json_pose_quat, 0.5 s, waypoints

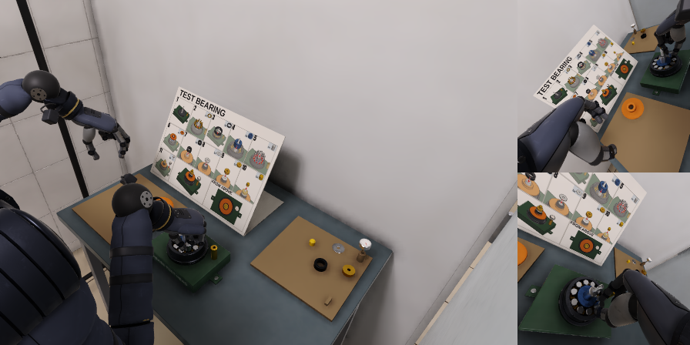R 421 -123 919, 0 0 -100, 90 -43 0, 2, tips 15 34 125, 16 59 126, 7 44 69, -10 41 61, -22 40 55. L 484 195 1014, 0 0 -100, -77 63 0, 47, tips 15 -16 125, 24 -78 126, 7 -78 125, -10 -40 66, -21 -39 59. Base. Camera 20 -510 1568, 70 37 -62, 51 -86 6
{"right": {"position": [0.421, -0.123, 0.919], "rotation": [0.001, 0.846, 0.534, 0.001], "gripper": 0.002, "thumb": [0.015, 0.034, 0.125], "index": [0.016, 0.059, 0.126], "middle": [0.007, 0.044, 0.069], "ring": [-0.010, 0.041, 0.061], "little": [-0.022, 0.040, 0.055]}, "left": {"position": [0.484, 0.195, 1.014], "rotation": [0.000, 0.429, -0.903, 0.000], "gripper": 0.047, "thumb": [0.015, -0.016, 0.125], "index": [0.024, -0.078, 0.126], "middle": [0.007, -0.078, 0.125], "ring": [-0.010, -0.040, 0.066], "little": [-0.021, -0.039, 0.059]}, "base": [0.000, 0.000, 0.000]}

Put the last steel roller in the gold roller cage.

{"right": {"position": [0.422, -0.122, 0.908], "gripper": 0.000, "thumb": [0.016, 0.041, 0.123], "index": [0.017, 0.052, 0.125], "ring": [-0.010, 0.042, 0.060], "little": [-0.021, 0.040, 0.055]}, "left": {"index": [0.024, -0.077, 0.126], "ring": [-0.010, -0.041, 0.066]}}
